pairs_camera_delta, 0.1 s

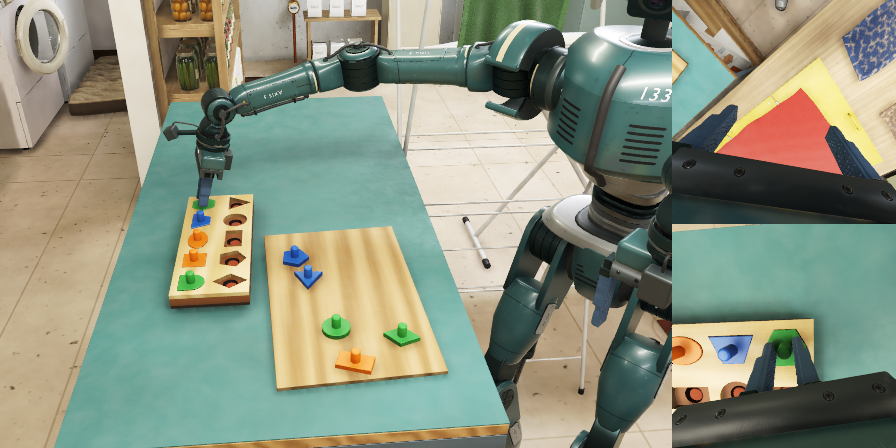R -286 -58 1414, -25 85 46, -26 -52 81, 22. L 360 133 757, 0 85 53, 69 39 -61, 110. Base. Camera 755, 0 -85 -53

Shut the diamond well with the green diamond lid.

R: position x=+0 y=-5 z=-3 rotation rx=+0.0 ry=+0.1 rz=+0.0 grip=+8 | base forward=+0 left=+0 turn_left=+0.0
